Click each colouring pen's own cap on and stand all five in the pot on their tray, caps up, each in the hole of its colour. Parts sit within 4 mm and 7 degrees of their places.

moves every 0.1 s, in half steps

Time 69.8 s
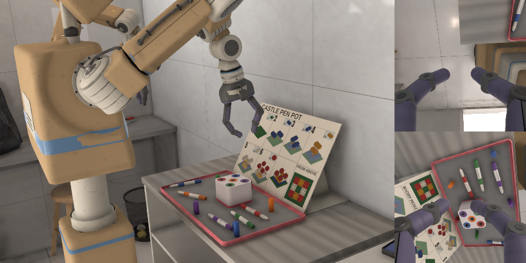C516 R529582536519598510403520488024t500479646i500520646e511492479 L442582661500600500544500410025t500521646i500480646e391489657

L498498499497490496500
L496500503496482494500
L496502503494472490500
L496506503490464488500e472518511
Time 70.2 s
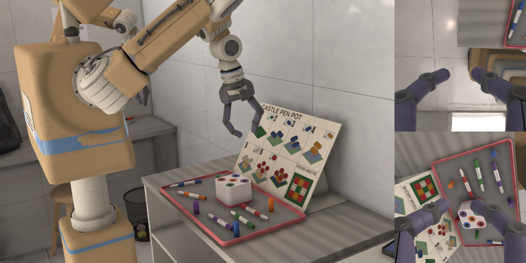C516 R529582536519598510403520488024t500479646i500520646e511492479 L442582662505600497555495417025t500521646i500480646e387492659

L498508504486454487500
L502510501483448485500e459532516
L504514497479442483500e454540517
L508516493473436482500e451550518
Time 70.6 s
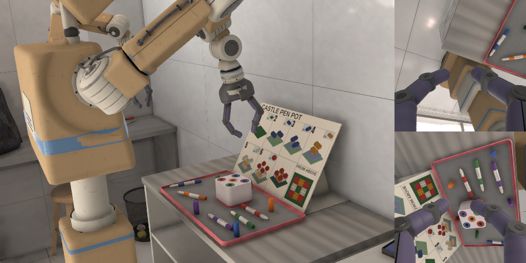C516 R529582536519598510403520488024t500479646i500520646e511492479 L443585663517598490578480440025t500521646i500480646e377499662

L513518486466430483500e453562519
L522522477457428483500e455574520
L534522468451426483500e458584517
L544522459443426485500e468594515
